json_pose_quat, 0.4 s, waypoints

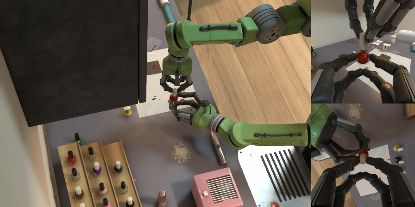R 544 -141 923, 0 0 -100, 96 -28 0, 9, tips 18 -13 146, 18 12 146, -18 4 146, -18 -6 146. L 544 -117 856, 59 -79 -17, -80 -60 0, 22, tips 18 18 146, 18 -20 146, -18 -5 145, -18 5 145. Camera 901 776 2319, -17 -52 -84, -96 27 3
{"right": {"position": [0.544, -0.141, 0.923], "rotation": [0.001, 0.800, 0.600, 0.001], "gripper": 0.009, "thumb": [0.018, -0.013, 0.146], "index": [0.018, 0.012, 0.146], "middle": [-0.018, 0.004, 0.146], "ring": [-0.018, -0.006, 0.146]}, "left": {"position": [0.544, -0.117, 0.856], "rotation": [0.288, 0.684, -0.340, 0.577], "gripper": 0.022, "thumb": [0.018, 0.018, 0.146], "index": [0.018, -0.020, 0.146], "middle": [-0.018, -0.005, 0.145], "ring": [-0.018, 0.005, 0.145]}}

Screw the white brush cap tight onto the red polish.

{"right": {"position": [0.532, -0.129, 0.922], "rotation": [0.002, 0.982, 0.191, 0.000], "gripper": 0.000, "thumb": [0.018, 0.005, 0.138], "index": [0.018, -0.011, 0.134], "middle": [-0.018, -0.020, 0.131], "ring": [-0.018, 0.018, 0.132]}, "left": {"gripper": 0.007, "thumb": [0.018, -0.001, 0.137], "index": [0.018, 0.009, 0.132], "middle": [-0.018, 0.021, 0.129], "ring": [-0.018, -0.021, 0.129]}}
